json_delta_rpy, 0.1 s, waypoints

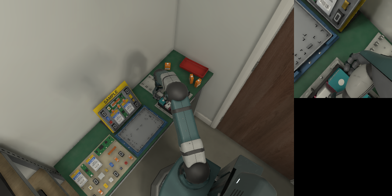R 446 -349 859, -65 10 -76, 76 -5 -65, 46, tips 16 7 124, 23 67 96, 5 70 101. Base. Camera 95 240 2134, 31 -38 -87, -82 -57 -5

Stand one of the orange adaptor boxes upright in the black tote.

{"arm": {"position": {"x": -3.1, "y": -14.0, "z": 37.6}, "rotation": {"roll": -0.5, "pitch": 0.2, "yaw": -7.0}, "thumb": {"thumb_x": 0.4, "thumb_y": -0.1, "thumb_z": 0.0}, "index": {"index_x": -0.1, "index_y": -0.6, "index_z": -0.1}, "middle": {"middle_x": 0.0, "middle_y": -0.3, "middle_z": 0.0}}}
